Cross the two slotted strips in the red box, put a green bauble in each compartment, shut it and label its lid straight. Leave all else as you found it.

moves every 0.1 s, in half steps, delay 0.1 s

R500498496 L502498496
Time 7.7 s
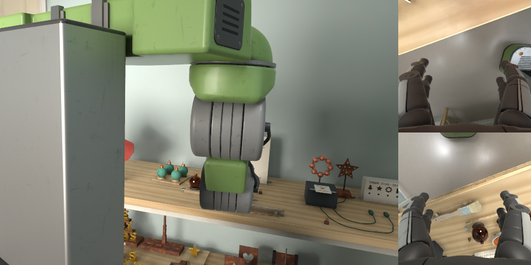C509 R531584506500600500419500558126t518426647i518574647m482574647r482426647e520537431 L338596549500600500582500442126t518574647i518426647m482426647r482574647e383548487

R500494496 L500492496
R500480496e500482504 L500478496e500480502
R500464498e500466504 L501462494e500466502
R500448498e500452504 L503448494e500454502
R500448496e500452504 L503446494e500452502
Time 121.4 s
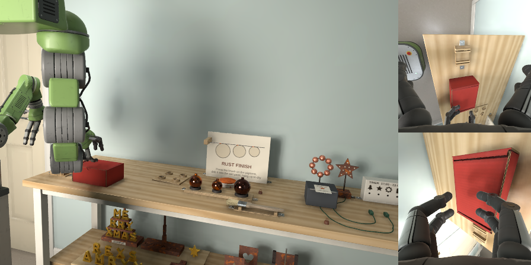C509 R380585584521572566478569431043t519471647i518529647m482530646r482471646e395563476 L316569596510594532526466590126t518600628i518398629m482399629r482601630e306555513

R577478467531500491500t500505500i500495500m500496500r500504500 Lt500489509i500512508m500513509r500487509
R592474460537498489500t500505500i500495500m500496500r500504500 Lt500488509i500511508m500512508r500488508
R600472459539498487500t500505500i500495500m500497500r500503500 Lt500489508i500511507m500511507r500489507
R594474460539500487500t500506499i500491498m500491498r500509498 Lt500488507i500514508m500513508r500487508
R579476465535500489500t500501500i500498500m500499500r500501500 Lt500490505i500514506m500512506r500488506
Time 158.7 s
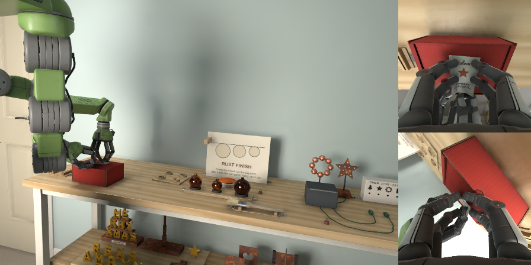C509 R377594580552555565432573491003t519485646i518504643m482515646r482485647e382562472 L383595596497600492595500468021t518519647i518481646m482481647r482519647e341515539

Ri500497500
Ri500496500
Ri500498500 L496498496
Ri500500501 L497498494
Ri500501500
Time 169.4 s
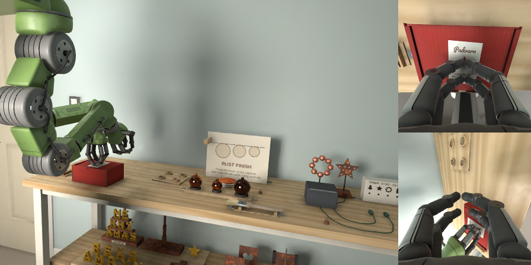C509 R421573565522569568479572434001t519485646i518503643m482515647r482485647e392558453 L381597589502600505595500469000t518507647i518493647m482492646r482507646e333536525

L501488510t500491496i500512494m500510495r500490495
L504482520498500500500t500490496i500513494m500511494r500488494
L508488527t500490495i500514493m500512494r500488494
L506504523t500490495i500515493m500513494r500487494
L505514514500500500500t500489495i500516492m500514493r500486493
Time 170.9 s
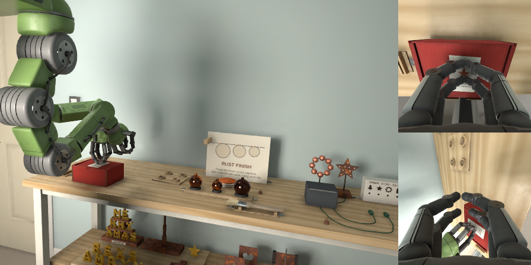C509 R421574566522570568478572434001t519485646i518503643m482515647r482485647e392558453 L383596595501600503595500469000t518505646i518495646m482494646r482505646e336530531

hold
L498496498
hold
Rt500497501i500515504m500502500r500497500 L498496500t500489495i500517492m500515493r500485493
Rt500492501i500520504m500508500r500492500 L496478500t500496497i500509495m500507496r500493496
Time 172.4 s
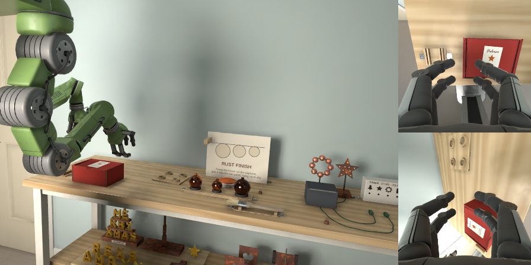C509 R421573566522569568479572434036t519474647i518526647m482526647r482474647e392558452 L357572597506598518595500469036t518526646i518474647m482474646r482526647e320535522

hold
L498500498
hold
hold
hold
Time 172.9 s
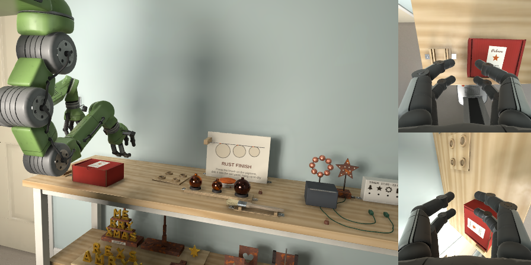C509 R421574566522570568479572434036t519474647i518526647m482526647r482474647e392558452 L354570598506598519595500469036t518526646i518474647m482474646r482526647e318536521

R498498496
R498496496
L500498496
hold
L498498498
hold
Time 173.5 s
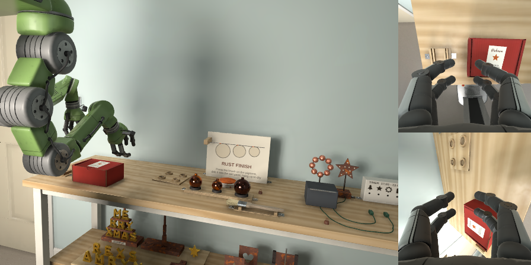C509 R421573565522570568479572434036t519474647i518526647m482526647r482474647e392558452 L354570597506598519595500469036t518526646i518474647m482474646r482526647e318536521

hold
hold
hold
hold
hold
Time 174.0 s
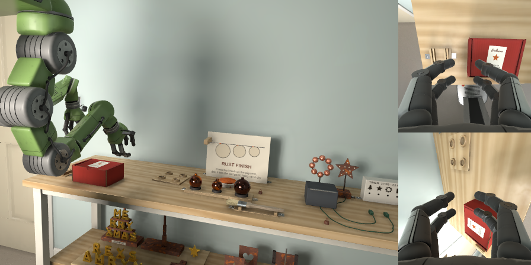C509 R421573565522570568479572434036t519474647i518526647m482526647r482474647e392558452 L354570598506598519595500469036t518526646i518474647m482474646r482526647e318535521

hold
hold
hold
hold
hold
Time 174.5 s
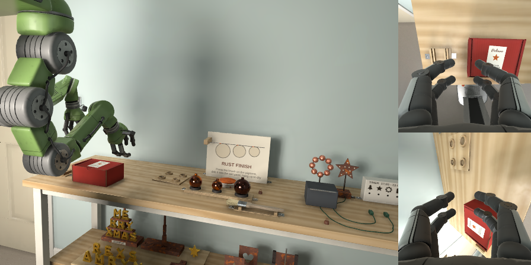C509 R421573565522570568479572434036t519474647i518526647m482526647r482474647e392558452 L354570598506598519595500469036t518526646i518474647m482474646r482526647e318535521

done
